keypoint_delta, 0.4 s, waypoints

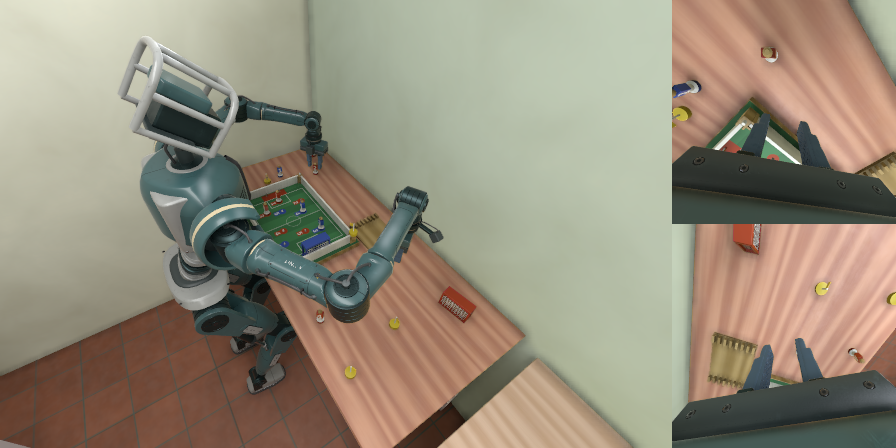R 198 715 577, 0 100 1, -41 1 -91, 32. L -84 809 1154, 0 100 -1, 91 0 -42, 39. Base. Camera 925, 1 72 70, 100 -1 0

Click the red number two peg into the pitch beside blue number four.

R500501500 L490519584503500510497500493 B500500500
